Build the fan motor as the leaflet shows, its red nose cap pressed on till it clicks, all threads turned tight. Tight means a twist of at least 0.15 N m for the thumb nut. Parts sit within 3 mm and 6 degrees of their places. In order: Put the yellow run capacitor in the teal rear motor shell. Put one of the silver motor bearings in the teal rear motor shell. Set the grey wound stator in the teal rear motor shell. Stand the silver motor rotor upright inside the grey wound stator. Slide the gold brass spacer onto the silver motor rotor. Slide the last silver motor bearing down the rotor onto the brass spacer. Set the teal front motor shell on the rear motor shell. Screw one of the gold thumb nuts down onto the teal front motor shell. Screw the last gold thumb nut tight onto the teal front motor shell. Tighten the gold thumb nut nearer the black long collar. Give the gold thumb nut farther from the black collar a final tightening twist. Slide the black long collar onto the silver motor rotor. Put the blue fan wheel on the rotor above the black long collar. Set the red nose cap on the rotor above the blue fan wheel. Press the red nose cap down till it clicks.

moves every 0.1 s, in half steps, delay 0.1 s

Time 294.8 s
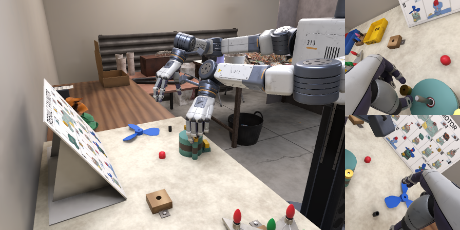C522 R495572488500600499428499431096t515489624i523604625m507604626r490540566l479538559e552538576 L516592434500600500548500588015t515474624i515433626m507456572r490460565l479461558e584535394

L501498502500502500500
L501498502500504500500t500496500i500506500
L502500499500508500500t499501500i500506500
L500500497500516500500t500497499i501505498
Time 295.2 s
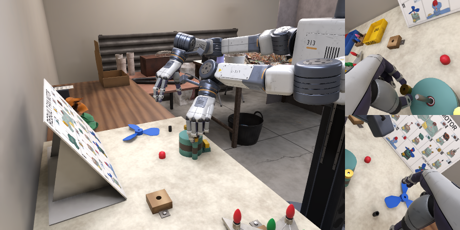C522 R495572488500600499428499431096t515489624i523604625m507604626r490540566l479538559e552538576 L516591434500600500549500587010t515471624i515437626m507456574r490460566l478461559e584535394

L500500500500534500500t500491498i501509497m500501498r500499498l501500499e509486471
L500500500500554500500t501484496i502513495m500500497r500500497l501500497
L500500500502574499500m500500497r500500497
L500500500502584499500t501485496i502514496m500500497r500500497l501500497
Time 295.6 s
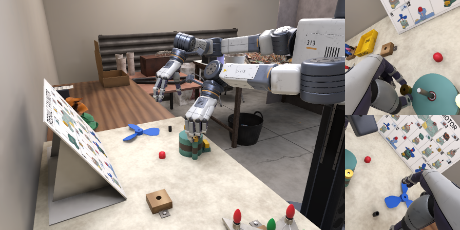C522 R495572488500600499428499431096t515489624i523604625m507604626r490540566l479538559e552538576 L516591434500600499569500572008t515471624i515439625m507456572r490460564l479461558e586533387

L502500499500590500500m500500497r500500497e536492435
L502500499500592500500m500500497r500500497l500500498
L502500499502592499500i502514495m500500497r500500497l500500498
L502500499502590499500e530496458
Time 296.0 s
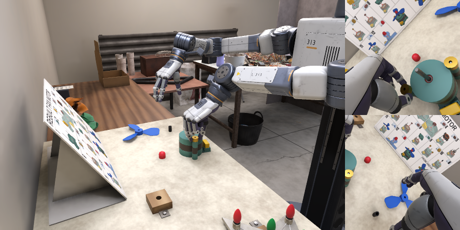C522 R495572488500600499428499431096t515489624i523604625m507604626r490540566l479538559e552537576 L516591434501600499599500517008t516470624i515439626m507456569r490460560l479461555e593531374

L502500499503586500500t500487496i503515495m500500497r500499498l500499498
L502500499503572500500t500490497i502512496e513490484
Re499502498 L500500497501524502500t500497499i501504499m500500501r499500500l500500501
L500500500500474500500t500501500i500499500r500501501e494486505
